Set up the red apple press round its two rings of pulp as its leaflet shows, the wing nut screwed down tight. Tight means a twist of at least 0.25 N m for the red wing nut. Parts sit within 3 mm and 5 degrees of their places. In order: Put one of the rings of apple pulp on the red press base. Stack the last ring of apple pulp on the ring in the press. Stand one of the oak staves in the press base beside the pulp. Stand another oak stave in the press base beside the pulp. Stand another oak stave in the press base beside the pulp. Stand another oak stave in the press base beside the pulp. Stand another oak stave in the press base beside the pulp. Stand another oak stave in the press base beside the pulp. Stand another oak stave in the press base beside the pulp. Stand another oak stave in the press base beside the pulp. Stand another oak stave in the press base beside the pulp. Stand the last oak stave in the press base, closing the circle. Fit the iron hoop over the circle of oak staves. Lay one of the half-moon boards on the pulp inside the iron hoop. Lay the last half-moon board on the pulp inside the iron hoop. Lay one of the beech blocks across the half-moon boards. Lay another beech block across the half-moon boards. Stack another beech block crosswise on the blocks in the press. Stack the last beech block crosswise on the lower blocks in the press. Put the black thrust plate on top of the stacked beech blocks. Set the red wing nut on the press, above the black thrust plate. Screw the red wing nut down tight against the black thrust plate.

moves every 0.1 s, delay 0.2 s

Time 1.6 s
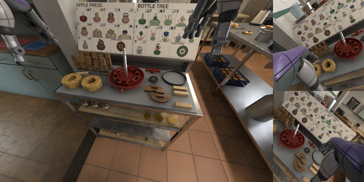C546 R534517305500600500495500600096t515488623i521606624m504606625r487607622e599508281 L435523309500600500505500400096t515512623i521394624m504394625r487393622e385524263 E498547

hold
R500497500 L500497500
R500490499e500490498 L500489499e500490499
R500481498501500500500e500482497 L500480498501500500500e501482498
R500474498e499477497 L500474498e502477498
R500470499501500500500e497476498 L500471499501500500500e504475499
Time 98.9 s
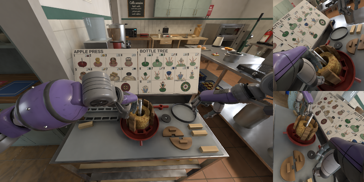C538 R568579313500600500426500568022t515528624i524565625m506565625r490540566e624526234 L489581316497600503446501416022t515472624i524435625m506435625r490458562e407554276 E488538

L441500514499484499500
L441503513500484500500
L440504513500484500500
L440506512499484499500
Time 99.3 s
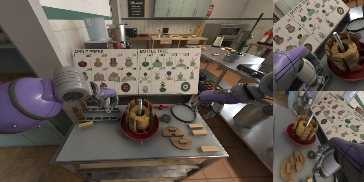C538 R568579313500600500426500568022t515528624i524565625m506565625r490540566e624526235 L465580322498600501465500406022t515472624i524435625m506435625r490460566e395551265 E488538

L439507513500484499500e480495471
L440508514500485500500e484494475
L442509514500486500500e488496479
L443511516500487500500
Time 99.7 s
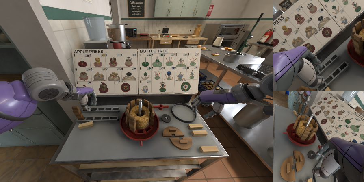C538 R568579313500600500426500568022t515528624i524565625m506565625r490540566e624526234 L439583327499600500489500401022t515472624i524435625m506435625r490460566e385549251 E488538

L448514516500489500500
L464514512501493500500
L478516507501495500500
L490517503
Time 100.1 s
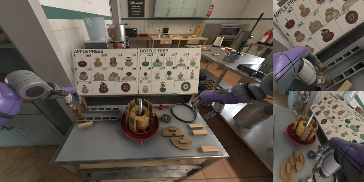C538 R568578313500600500426500568022t515528624i524565625m506565625r490540566e624526234 L416587333500600500506500400022t515472624i524435625m506434625r490460566e381549244 E488538

L498516501
L501511501
L500505501
L500501500
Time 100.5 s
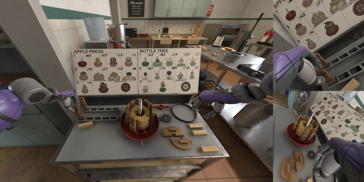C538 R568578313500600500426500568022t515528624i524565625m506565625r490540566e624526234 L412594335500600500509500400022t515472624i524435625m506434625r490460566e381551242 E488538

hold
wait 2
L500501500500501500500t500495500i500504500m500505500
L499501501500502500500
L499501501t500495500i500504500m500505500
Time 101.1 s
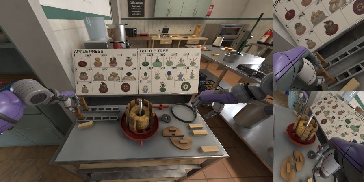C538 R568578313500600500426500568022t515528624i524565625m506565625r490540566e624526234 L412595335500600500509501400022t515472624i524435625m506434625r490460566e381551242 E488538

Lt500496500i500505500m500505500
Lt500496500m500505500
Lt500496500i500505500m500505500
Lt499500500i500505500
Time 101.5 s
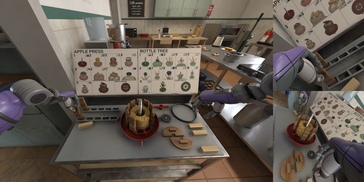C538 R568578313500600500426500568022t515528624i524565625m506565625r490540566e624526234 L412595335500600500508501400011t515466624i524440625m506440626r490460566e381551242 E488538

Lt500496499i499502500m500502499
Lt501488496i499504498m500505497r500500498
L500499500t502479493i498506497m499508496r500500497
L500490500t502479492i498508496m499509495
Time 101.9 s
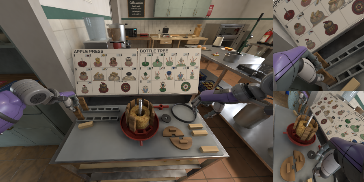C538 R568578313500600500426500568022t515528624i524565625m506565625r490540566e624526234 L412595335500600501508501400007t515466625i524444626m506444626r490460566e381551242 E488538

L501479499i498510496m499510495r500500497
L502476498r500500497
L506478496
L519480490r500500497
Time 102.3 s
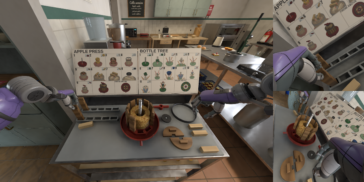C538 R568578313500600500426500568022t515528624i524565625m506565625r490540566e624526234 L412591335500600501508501400005t515463624i523443625m506444625r490460563e381550242 E488538

L535482482e501493504
L547486475499500500500e503495508
L554489472r500499498e506499514
L556494472
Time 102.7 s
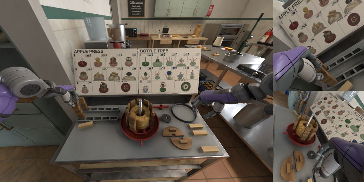C538 R568579313500600500426500568022t515528624i524565625m506565625r490540566e624526234 L420582330500600501508501400005t515463624i524443625m506444625r490460559e381547244 E488538

L558495473
L560497474r500499499
L559498476
L560499477499499500500e537504545
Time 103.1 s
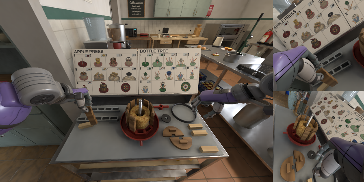C538 R568579313500600500426500568022t515528624i524565625m506565625r490540566e624526235 L444579319500600501508501400005t515463624i524443625m506444625r490459557e385549252 E488538

L562499479e542490548
L562500483e545473547
L561501486e549463543
L556503492e549461535
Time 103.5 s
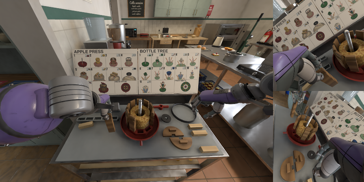C538 R568579313500600500426500568022t515528624i524565625m506565625r490540566e624526235 L471578309500600500509500400005t515463624i524443625m506444625r490458556e400549271 E488538

L547503499e544465524
L535504506e534474515
L525504511e524488509
L516505513e514500505
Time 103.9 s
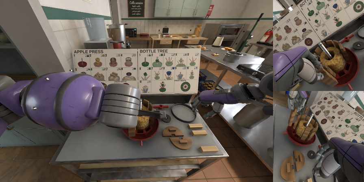C538 R568579313500600500426500568022t515528624i524565625m506565625r490540566e624526235 L494580305499600500509500400005t515463624i524443625m506444625r490458556e421533287 E488538

L510504513e508502503
L505503509
hold
hold
